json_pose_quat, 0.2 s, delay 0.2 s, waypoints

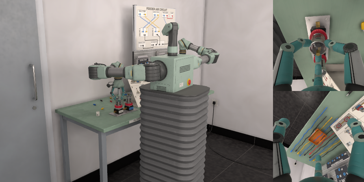R 236 -578 271, 0 0 -100, 100 4 0, 142, tips 0 -80 147, 69 40 147, -69 40 147. L 449 34 120, 0 0 -100, 95 32 0, 35, tips 0 24 145, 22 -14 145, -22 -13 146. Base. Camera -776 1480 632, 57 -79 -23, -81 -59 0
{"right": {"position": [0.236, -0.578, 0.271], "rotation": [0.001, -0.693, -0.720, 0.000], "gripper": 0.142, "thumb": [0.000, -0.080, 0.147], "index": [0.069, 0.040, 0.147], "middle": [-0.069, 0.040, 0.147]}, "left": {"position": [0.449, 0.034, 0.120], "rotation": [0.002, 0.583, 0.812, 0.001], "gripper": 0.035, "thumb": [0.000, 0.024, 0.145], "index": [0.022, -0.014, 0.145], "middle": [-0.022, -0.013, 0.146]}, "base": [0.000, 0.000, 0.000]}

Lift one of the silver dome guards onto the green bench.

{"right": {"position": [0.261, -0.507, 0.261], "rotation": [0.002, -0.577, -0.817, 0.000], "gripper": 0.110, "thumb": [0.000, -0.065, 0.147], "index": [0.052, 0.030, 0.147], "middle": [-0.052, 0.030, 0.147]}, "left": {"position": [0.449, 0.034, 0.156], "rotation": [0.001, 0.521, 0.853, 0.001], "gripper": 0.021, "thumb": [0.000, -0.001, 0.132], "index": [-0.010, 0.006, 0.123], "middle": [0.010, 0.005, 0.124]}}
